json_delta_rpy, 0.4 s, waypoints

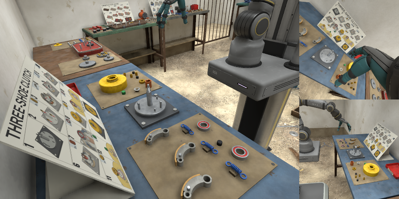R 398 -41 292, 0 0 -100, 100 0 0, 81, tips 13 -10 103, 20 89 104, 5 89 105. Base. Camera 742 534 405, -31 -78 -54, -91 41 -8

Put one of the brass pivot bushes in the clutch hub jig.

{"arm": {"position": {"x": 4.3, "y": -2.7, "z": -1.8}, "rotation": {"roll": 0.1, "pitch": 0.2, "yaw": 0.0}}, "base": {"forward": 59.9, "left": -32.9, "turn_left": 5.3}}
